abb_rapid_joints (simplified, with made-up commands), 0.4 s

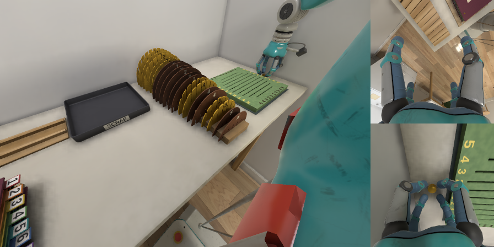R joints 7 92 -43 71 102 -55 -59, 274 -723 -1, -1 -5 -100, 78 62 -4, 30, tips 0 -22 124, 22 0 123, 0 22 123, -22 0 123. L joints 80 105 -58 110 -67 103 -62, 343 464 347, 0 1 -100, 0 -100 -1, 126, tips 0 73 123, 73 0 123, 0 -73 123, -73 0 123. Torso joints 476. Base. Head -45 46. Camera 133 -57 249, 49 -49 -72, -71 -71 0
T_ROB_R: MoveAbsJ [7.2,92.0,-42.9,71.4,102.2,-55.3,-59.0], v10, fine, tool0;
T_ROB_R: g_MoveTo 30.0;
T_ROB_R: Set_thumb [0.0,-21.7,123.5];
T_ROB_R: Set_index [21.6,0.0,123.2];
T_ROB_R: Set_middle [0.0,21.7,123.1];
T_ROB_R: Set_ring [-21.7,0.0,123.3];
T_ROB_L: MoveAbsJ [79.9,104.8,-57.8,110.0,-67.1,102.6,-61.6], v10, fine, tool0;
T_ROB_L: g_MoveTo 126.1;
T_ROB_L: Set_thumb [0.0,72.7,123.1];
T_ROB_L: Set_index [72.8,0.0,123.1];
T_ROB_L: Set_middle [0.0,-72.8,123.1];
T_ROB_L: Set_ring [-72.8,0.0,123.1];
Set_torso [476.5];
Set_base [0.0,0.0,0.0];
Set_head [-45.0,45.9];

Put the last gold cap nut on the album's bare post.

T_ROB_R: MoveAbsJ [7.8,90.8,-43.0,70.0,102.0,-56.1,-59.7], v20, fine, tool0;
T_ROB_R: Set_index [21.4,0.0,123.4];
T_ROB_R: Set_middle [0.0,21.6,123.3];
T_ROB_R: Set_ring [-22.1,0.0,123.5];
Set_base [0.1,0.0,0.0];
Set_head [-44.9,45.9];
